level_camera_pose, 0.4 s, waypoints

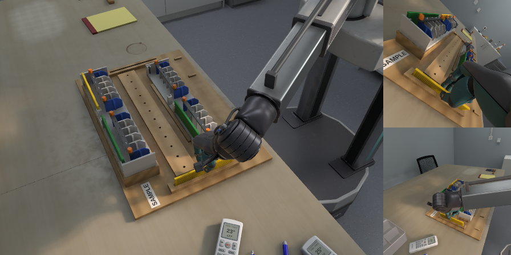R 26 713 538, 0 100 0, -46 0 89, 5, tips 15 36 122, 24 55 121, 6 56 123, -9 31 79, -19 32 70. Base. Camera 774, -1 73 69, 100 1 0
R507678385500600500454500589005t500500500i500500500m500500500r500500500l500500500 B500500500

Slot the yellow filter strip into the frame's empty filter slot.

R507678385500600500454500589000t502514495i499495499m499493497r500499496l502499496
